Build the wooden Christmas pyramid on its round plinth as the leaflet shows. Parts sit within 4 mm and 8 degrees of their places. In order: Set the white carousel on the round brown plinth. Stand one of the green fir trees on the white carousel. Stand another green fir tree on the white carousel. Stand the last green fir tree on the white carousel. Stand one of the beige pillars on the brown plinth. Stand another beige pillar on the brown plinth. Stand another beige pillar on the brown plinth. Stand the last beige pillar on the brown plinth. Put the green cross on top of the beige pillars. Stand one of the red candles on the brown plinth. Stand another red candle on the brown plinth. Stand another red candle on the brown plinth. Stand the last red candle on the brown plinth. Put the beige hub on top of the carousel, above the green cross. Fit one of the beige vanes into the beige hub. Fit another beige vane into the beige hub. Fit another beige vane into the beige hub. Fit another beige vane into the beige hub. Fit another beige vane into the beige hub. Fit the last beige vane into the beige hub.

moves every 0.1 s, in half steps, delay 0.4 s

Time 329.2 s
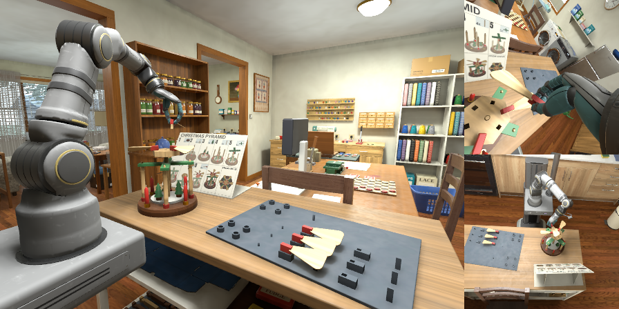C509 R449506465499600501600501495008t512530605i520550606m505550606e425464384

hold
hold
hold
R496508511
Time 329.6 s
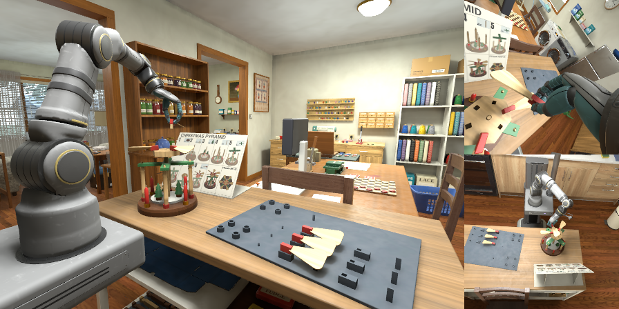C509 R449506465499600501600501495008t512530605i520550606m505550606e425464385

R489520526503502496500
R476540550506504491500
R466556567511506488500
R460564578511508484500
R460566578511508484500
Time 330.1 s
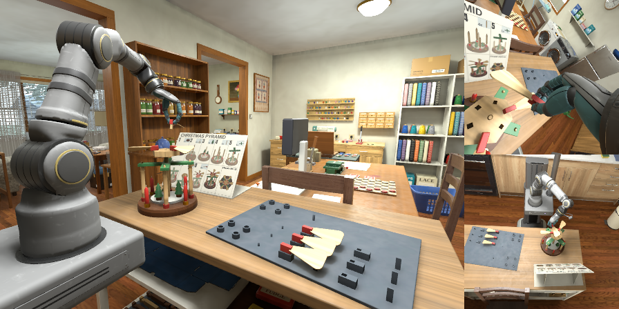C509 R447507467500600501600500494008t512530605i520550606m505550606e425465386

R469554565509506487500t500508498m500496499
R479538547t500509497i500495498
R491522525505502497500
R496514509t501508497
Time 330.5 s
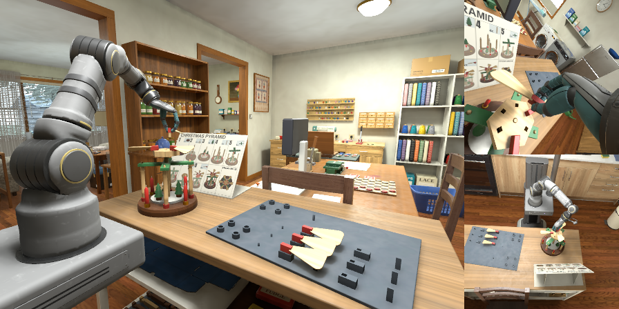C509 R442517478508600506599493490008t512530605i520550606m505550606e424471398

R500510502t501507498i499497499
hold
R502504498
hold
